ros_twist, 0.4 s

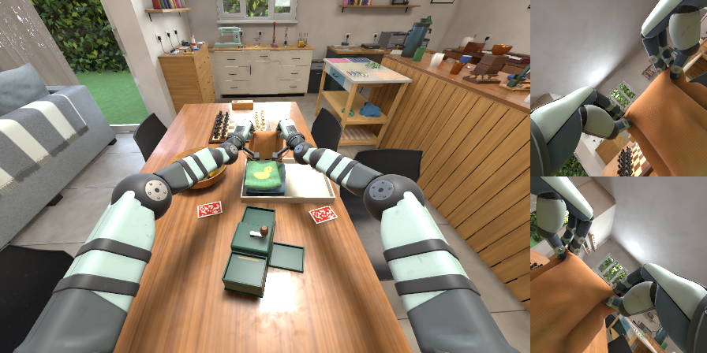R 815 -54 969, 77 25 -59, 57 14 81, 2, tips 13 28 104, 18 42 106, 4 43 107, -11 41 103. L 818 53 965, 77 -23 -60, -58 13 -80, 1, tips 14 -30 104, 18 -44 106, 3 -43 108, -11 -38 102. Base. Head 0 42. Camera 140 0 1340, 74 0 -67, 0 -100 0

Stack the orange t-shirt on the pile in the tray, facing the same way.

right_twist: {linear: {x: -0.050, y: -0.001, z: -0.054}, angular: {x: -0.04, y: 0.18, z: 0.03}}
right_gripper: {position: 0.000}
right_thumb: {thumb_x: 0.000, thumb_y: 0.000, thumb_z: 0.000}
right_index: {index_x: 0.000, index_y: 0.000, index_z: 0.000}
right_middle: {middle_x: 0.000, middle_y: 0.000, middle_z: 0.000}
right_ring: {ring_x: 0.000, ring_y: 0.000, ring_z: 0.000}
left_twist: {linear: {x: -0.051, y: 0.001, z: -0.053}, angular: {x: 0.04, y: 0.17, z: -0.03}}
left_gripper: {position: 0.000}
left_thumb: {thumb_x: 0.000, thumb_y: 0.000, thumb_z: 0.000}
left_index: {index_x: 0.000, index_y: 0.000, index_z: 0.000}
left_middle: {middle_x: 0.000, middle_y: 0.000, middle_z: 0.000}
left_ring: {ring_x: 0.000, ring_y: 0.000, ring_z: 0.000}
cmd_vel: {linear: {x: 0.000, y: 0.000}, angular: {z: 0.000}}
head: {pan: 0.00, tilt: 0.00}
